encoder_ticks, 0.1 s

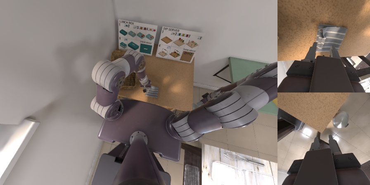R joints 44 31 32 102 0 13 -89, 309 -427 963, 1 -1 -100, 71 -71 1, 34. L joints -19 33 68 66 72 17 -49, 374 18 862, 2 -30 -95, 5 -95 30, 46. Torso joints 844. Base. Camera -3 13 1693, 35 9 -93, 25 -97 0
2545,2405,2415,3211,2049,2199,1036,34,1837,2426,2826,2802,2871,2241,1493,46,844,0,0,2048

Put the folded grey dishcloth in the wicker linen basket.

2545,2405,2415,3211,2049,2200,1037,34,1794,2462,2658,2944,2739,2193,1618,46,843,0,0,2048
